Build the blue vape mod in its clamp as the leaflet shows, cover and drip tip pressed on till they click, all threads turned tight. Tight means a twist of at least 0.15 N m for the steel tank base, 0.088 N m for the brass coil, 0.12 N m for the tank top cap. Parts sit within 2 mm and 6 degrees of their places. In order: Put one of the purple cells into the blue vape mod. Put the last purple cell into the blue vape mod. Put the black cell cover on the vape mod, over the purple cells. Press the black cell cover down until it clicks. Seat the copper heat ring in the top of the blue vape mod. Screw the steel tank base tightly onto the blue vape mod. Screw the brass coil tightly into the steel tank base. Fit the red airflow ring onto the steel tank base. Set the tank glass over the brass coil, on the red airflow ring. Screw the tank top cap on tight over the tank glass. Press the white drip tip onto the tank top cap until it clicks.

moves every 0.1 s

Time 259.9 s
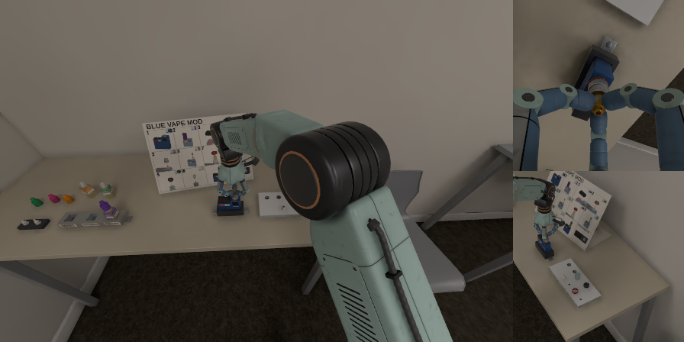C543 R476631359500600500492500400009t500487632i511506632m490506631e519538289

R500500500500551500500
R500500500500553500500
R500500500499554500500
R500500500499554500500
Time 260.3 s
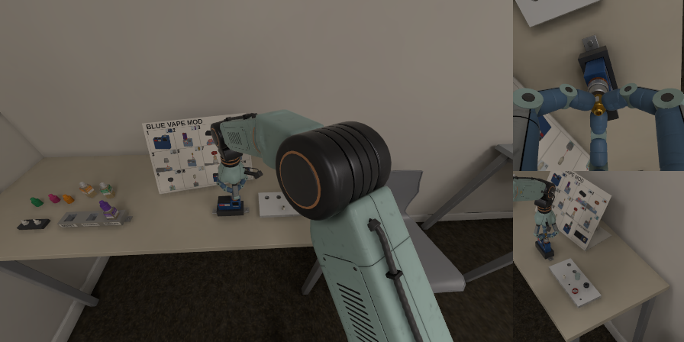C543 R476631359499600500423499436009t500487632i511506632m490506631e519538289

R500500500500554499500
R500500500500554499500
R500500499500554500500
R500500500500554500500
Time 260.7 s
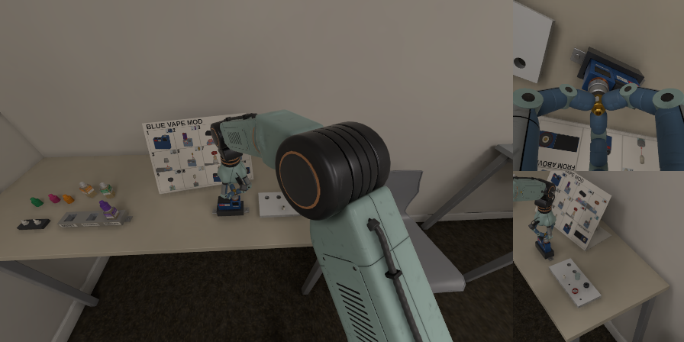C543 R476631359499600500400499503009t500487632i511506632m490506631e519538289

R500500500500553500500
R500500500500553500500
R500500499500554500500
R499500499500554500500
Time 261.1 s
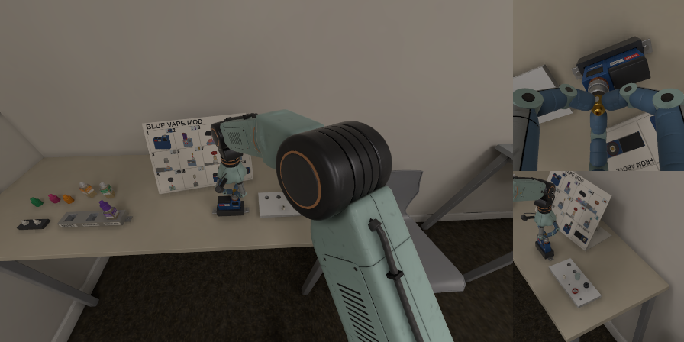C543 R476631359499600501441499581009t500487632i511506632m490506631e519538289

R499500500500554500500
R499500500500554500500
R500501500500554500500
R500501500500554500500
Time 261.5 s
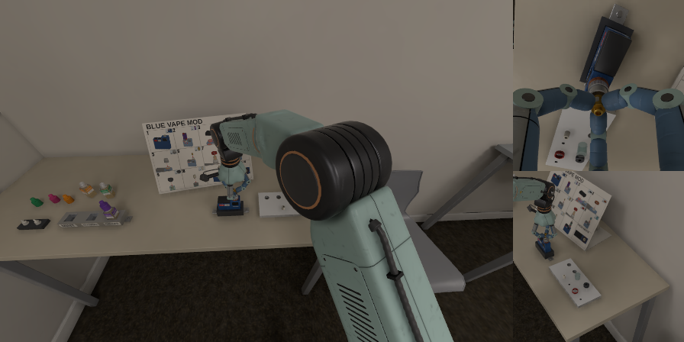C543 R476631359500600501510499600009t500487632i511506632m490506631e519538289

R499500500500554500500
R499500500500554500500
R499500500500554500500
R500500500500555500500
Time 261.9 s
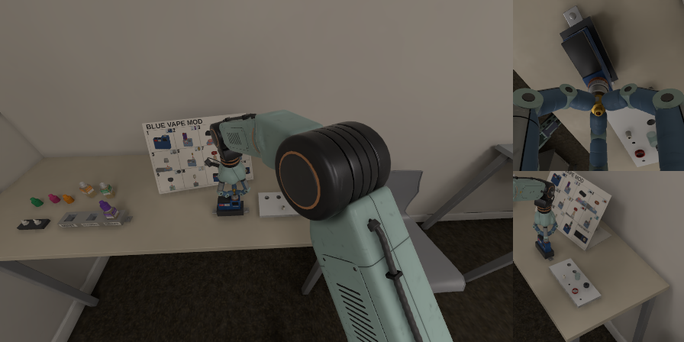C543 R476631359500600501586500552009t500488631i511506632m490506631e519538289

R500501500500554500500
R499501500500554500500
R499500500500554500500
R499500500500554500500
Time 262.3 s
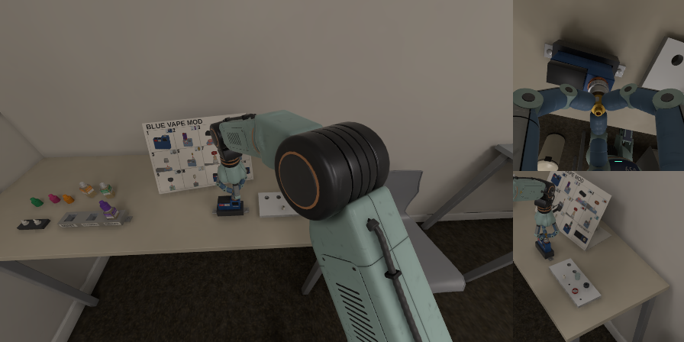C543 R476631359500600500596500472009t500488631i511506632m490506631e518538289

R500500500500549500500
R500500500500531500500
R500500500500511500500
hold
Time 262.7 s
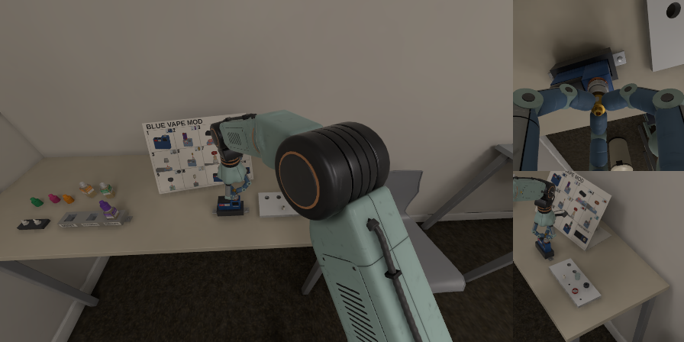C543 R476631359500600500572500431009t500488631i511506632m490506631e519538289

hold
R499500500500499500500t500505497i490497493m508494494
R499500500500495500500t500501500i499500500m501500500
R500500500500484500500t500498500i502501500m498501500
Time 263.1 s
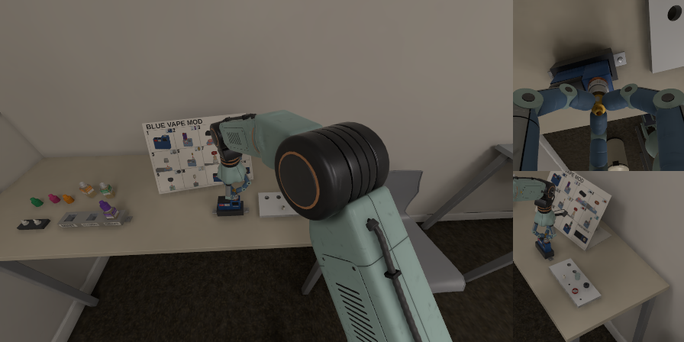C543 R476631359500600500575500433009t500487632i511507632m490506632e519538289

R500500500500472500500t500495500i504502500m496502500
R500501500500459500500
R500501500500450500500
R500500500500446500500m498501500
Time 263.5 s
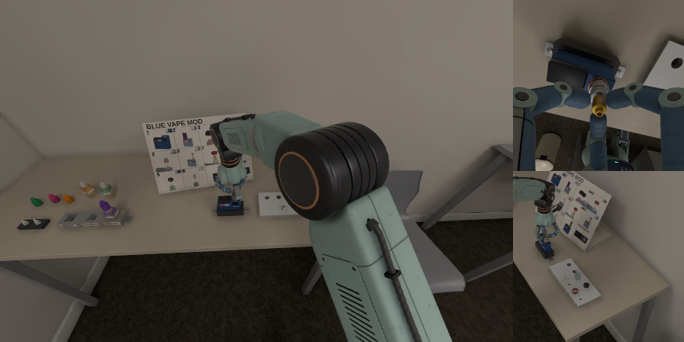C543 R476631359500600500600500496018t500483632i515509632m486508632e519538289

R500499500500445500500i501500500
R500500500500444500500t500499501m498501501
R500500500500444501500i501501501
R500500500499444501500
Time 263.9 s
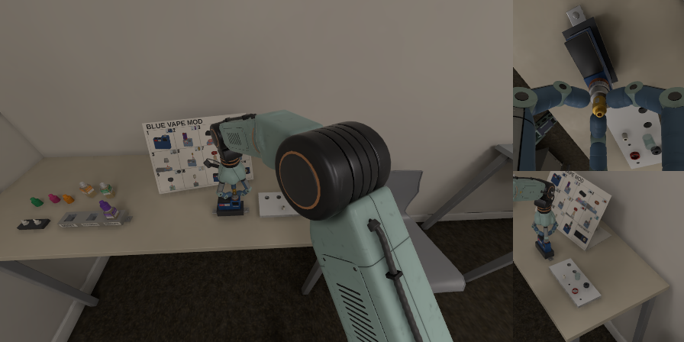C543 R476631359499600501569500572020t500482632i515509632m484509632e519538289

R500500500499444500500
R500500500500444500500
R500500500500444500500
R501500500500444500500
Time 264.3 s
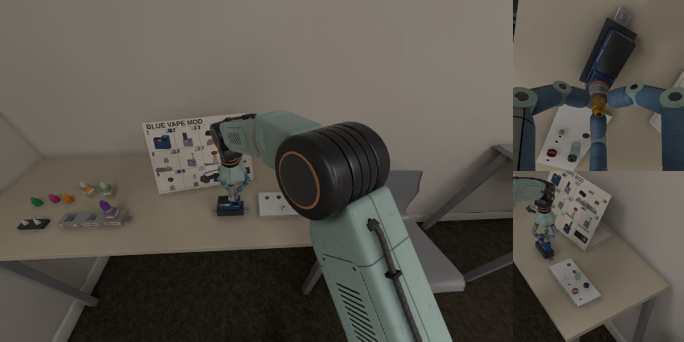C543 R476631359500600500491500600021t500482633i516509633m484509632e519538289

R500500500500444500500
R500500500500444500500
R500500500500444500500
R500500500499445500500
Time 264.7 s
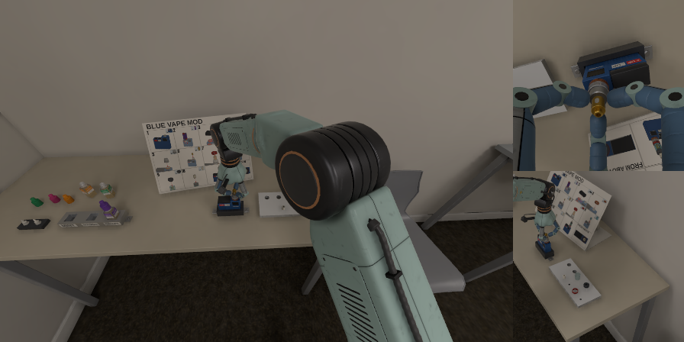C543 R476631359500600500419500559021t500482633i516509633m484509632e519538289

R500500500499445500500
R500500500500444501500
R500500500500444501500
R500500500500444500500
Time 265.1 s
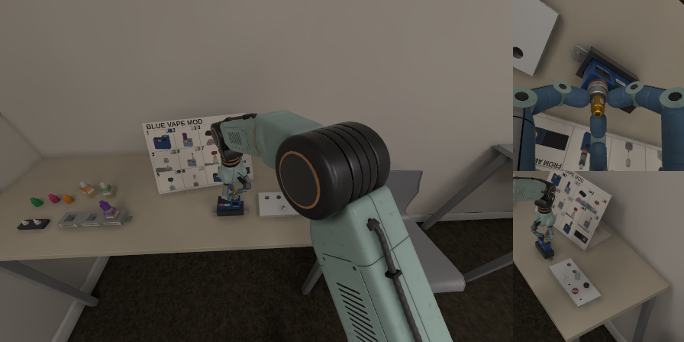C543 R476631359499600500401499489021t500482633i516509633m484509632e519538290

R500500500500444500500
R500500500500444500500
R500500500500444500500
R500500500500445500500
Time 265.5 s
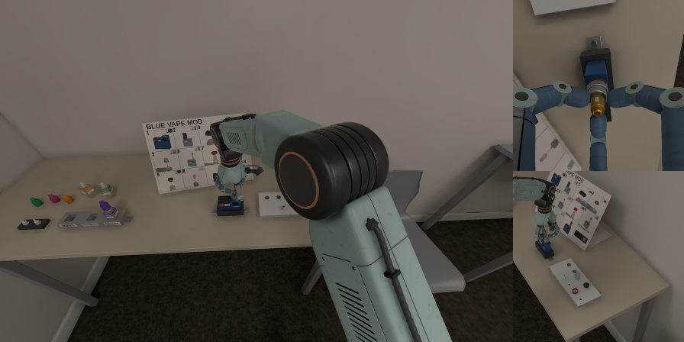C543 R476631359500600500452500412021t500482633i516509633m484509632e519538290

R500500500500445500500
R500500500500444500500
R500500500500448501500
R500500500500468501500
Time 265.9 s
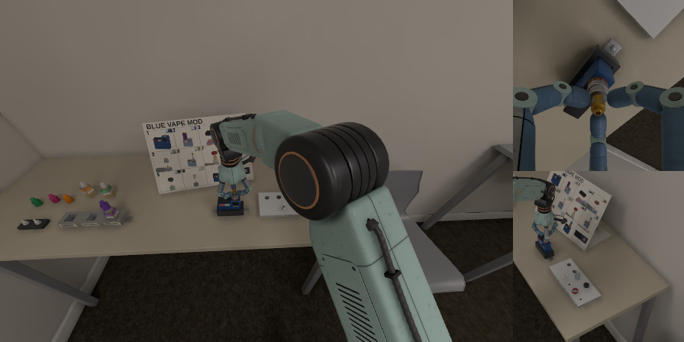C543 R476631359500600500528500404021t500482633i516509633m484509632e519538289

R500500500500489500500
hold
hold
Rt500505500i496497500m504498500
R500500500500502500500
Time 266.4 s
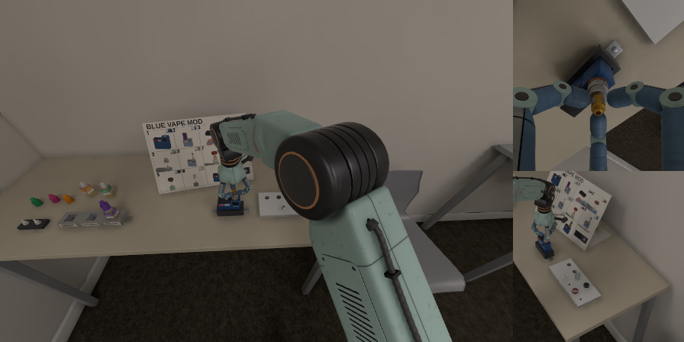C543 R476631359500600500531500405020t500482633i515509633m485509633e519538289

R500500500500506500500t500505500i496497500m504498500
R500500500500511500500t500505500i495497500m504498500
R500500500500522500500t500499500i499500500m504498500
R500500500500532500500m502499500
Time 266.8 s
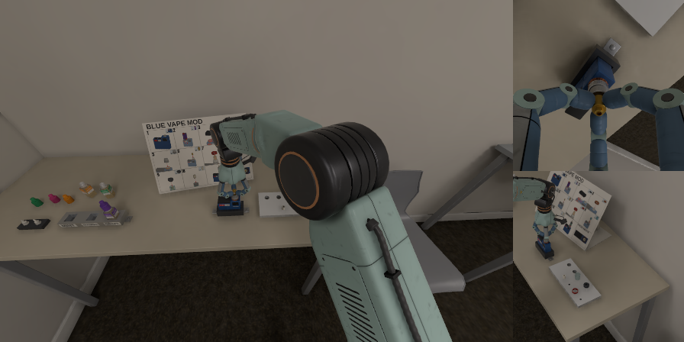C543 R476631359500600500512500401011t500487633i512507634m489507633e519538289

R500501500500541500500t500505496i492496494m506496495
R500501500500547500500t500511493i486492489m511493490
R500500500500550499500t500515490i482490485m516490486
R500499500500551499500
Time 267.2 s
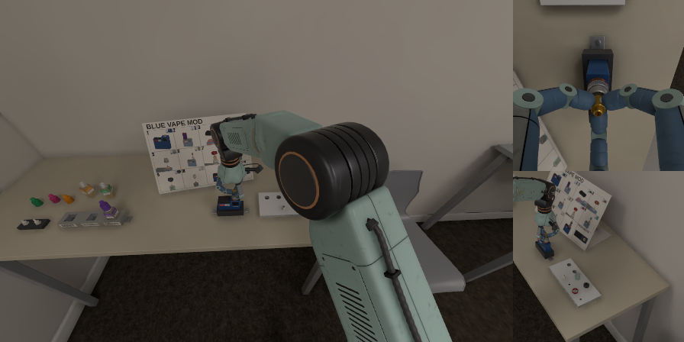C543 R476632359500600500455500411009t500487632i511506632m490506632e519538290

R500499500500551500500t500513491m515490487
R500499500500551500500
R500499500500550500500
R500500500500551500500
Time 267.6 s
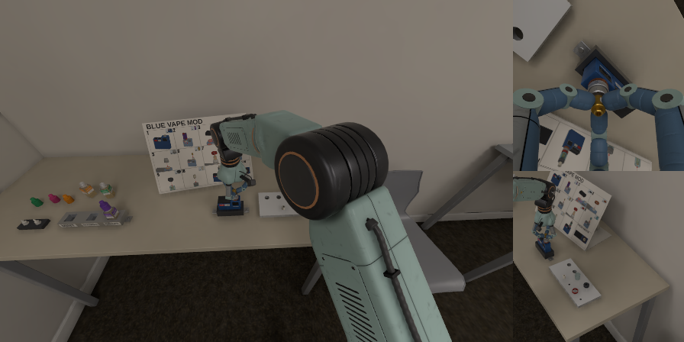C543 R476631359500600500403500477009t500487632i511507632m490506632e519538290

R500500500500551499500
R500500500500551499500
R500499500500551500500
R500500499500551500500
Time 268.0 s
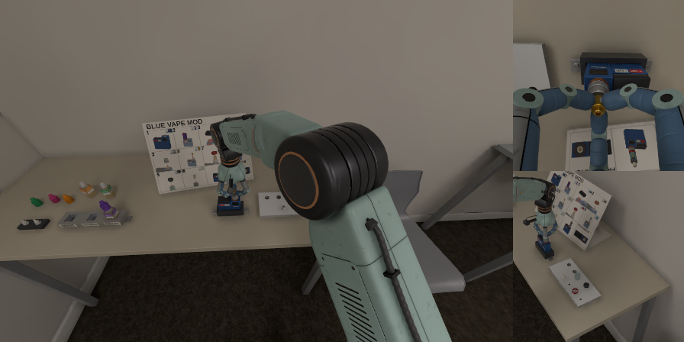C543 R476631359500600500414500552009t500487632i511507632m490506632e519538290

R500500499500551500500
R500500500500551500500i484489486
R500500500500550500500
R500500500500550499500
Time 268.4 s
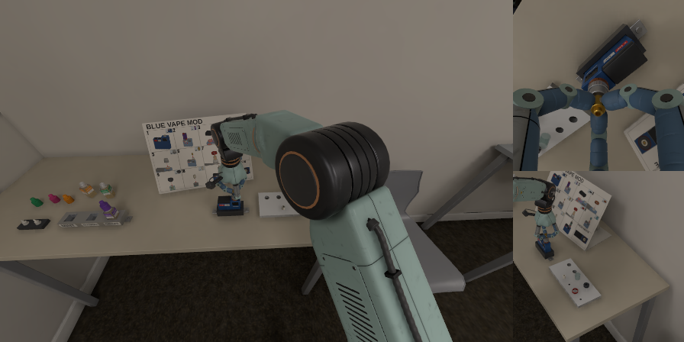C543 R476632359499600500475500597009t500487632i511506632m490506632e519538289

R499500499500551499500
R499500499500551500500
R500500500500551500500
R500500500500550500500
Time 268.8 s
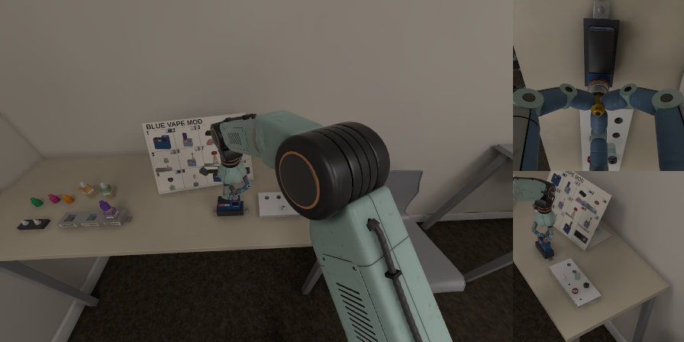C543 R476632359500600500541500591009t500487632i511506632m490506632e519538289

R499500500500551500500
R499500500500551499500
R499500500500551499500m514489487
R500500500501551500500
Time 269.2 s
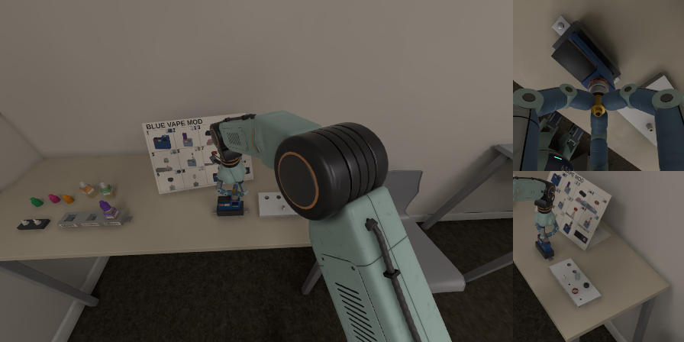C543 R476631359500600500596500527009t500487632i511507632m490506632e518538290

R500500500501551500500
R500500500500551500500
R499500500500550500500
R500500500500547500500i485488486
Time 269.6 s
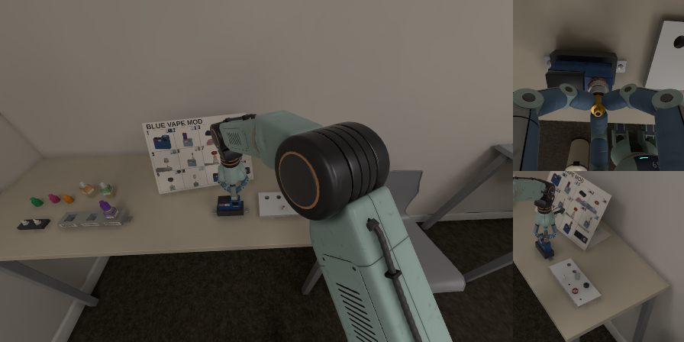C543 R476632359500600500588500452009t500487632i511507632m490506632e519538289

R500500500500530500500
hold
Rt500512492i487489488m512490489
R500499500500500500500t500509494i490491491m509491492
hold
Rt500507495i492493494m507493494
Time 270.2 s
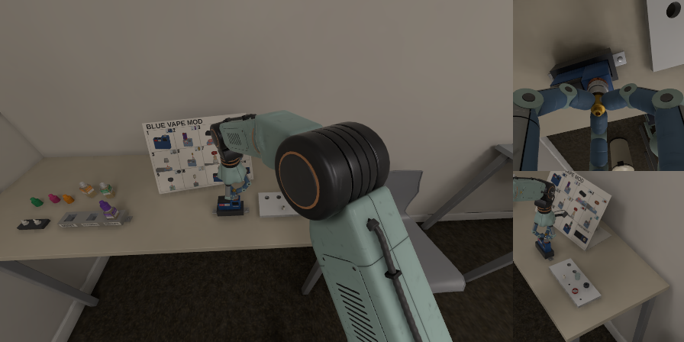C543 R476632359500600500572500431009t500487632i511506632m490506632e519538289

R500500500500498500500t500503498i497498498m503498498
R500500500500495500500t500499500i501501500m499501500
R499500500500485500500t500497500i503502500m497502500
R499500500500472500500t500495500i504502500m496503500
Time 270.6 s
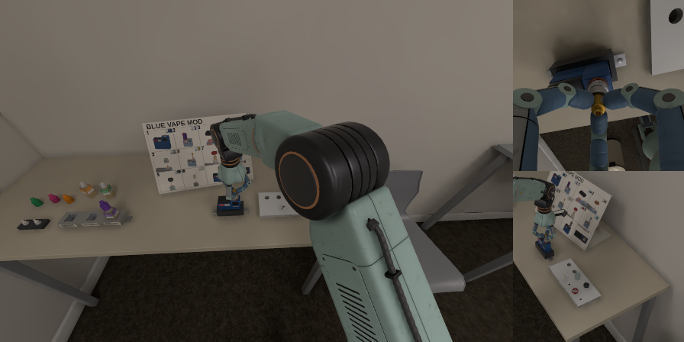C543 R476632359500600500579500439012t500485633i512508633m489507632e519538289

R500500500500459500500
R500500500500449500500t500498500m498501500
R500500500499445500500m498501500
R500500500499444500500
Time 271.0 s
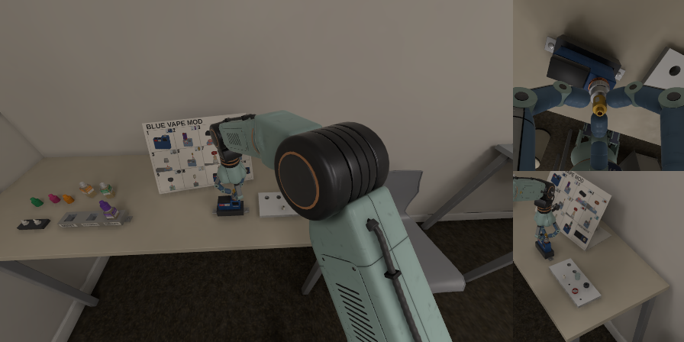C543 R476632359500600500600500506019t500482633i515509633m486509632e518538290

R500500500500444500500
R501500500500444501500
R500500500500444501500
R500500500500444500500m499500500
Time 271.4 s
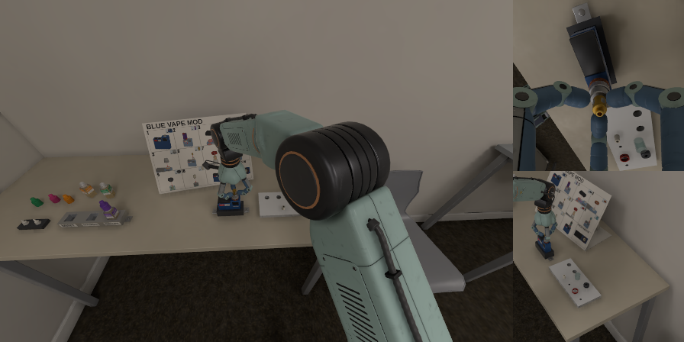C543 R476632359499600501561500579020t500482633i515509633m485510632e519538289

R500500500500444500500
R500500500500444500500
R500500500500444500500
R500500500500444500500
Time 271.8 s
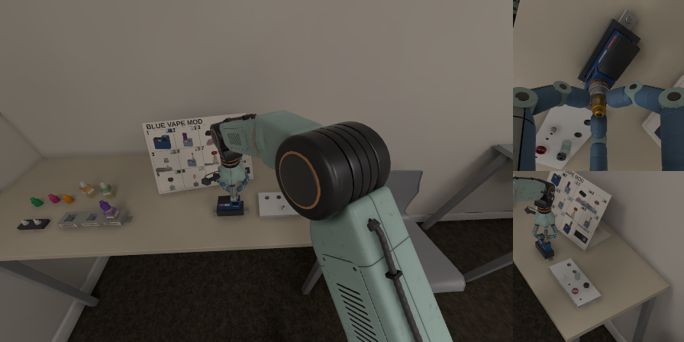C543 R476632359500600501480499598020t500482633i515509633m484510632e519538289

R500500500499444500500
R500500500499444500500
R500500500500445500500
R500500500500445500500
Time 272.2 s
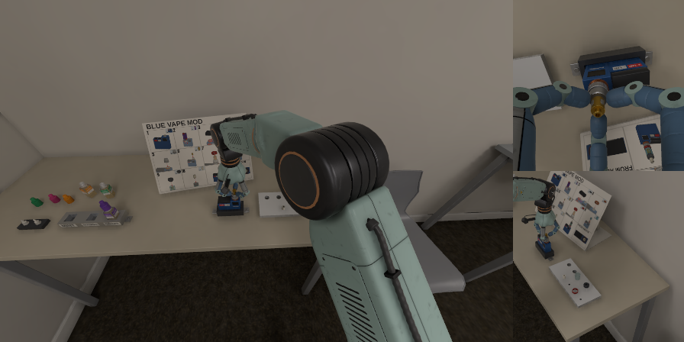C543 R476632359500600500413500550020t500482633i515509633m484510632e519538289

R500500500500444500500
R500500500500443500500
R500500500500445500500
R500500500500445500500
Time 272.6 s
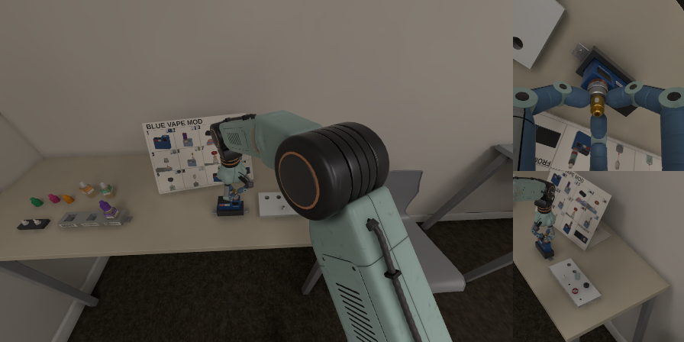C543 R476632359500600500405500468020t500482633i515509633m484510632e519538289

R500500500500444500500
R500500500499444500500
R500500500499444500500
R500500500500444501500
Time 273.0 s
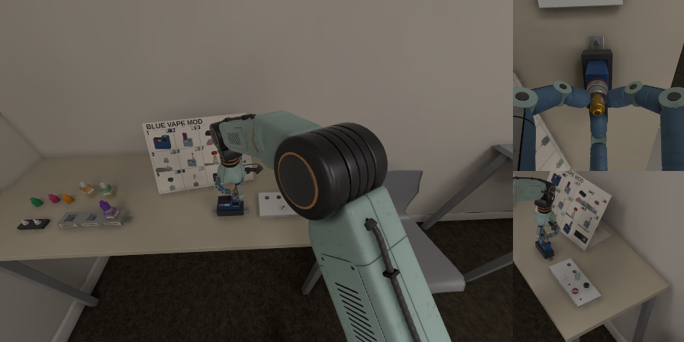C543 R476631359500600500462500408020t500482633i515509633m484510632e518538290

R500500500500444501500
R500500500500448500500
R500500500500468500500
R500500500500488500500
